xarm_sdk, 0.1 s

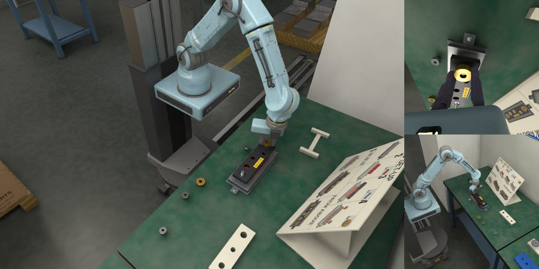R 544 -144 896, 0 -1 -100, 90 43 -1, 29. Base. Camera 787 -809 1630, -45 53 -72, 78 63 -2
arm.set_servo_cartesian([543.9, -144.3, 896.3, -179.6, 0.2, 115.7])
arm.set_gripper_position(341)
base.move(0.0, 0.0, 0.0)

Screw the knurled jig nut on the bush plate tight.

arm.set_servo_cartesian([545.3, -152.0, 896.3, -179.3, 0.5, 88.7])
arm.set_gripper_position(11)
base.move(0.0, 0.1, 0.0)
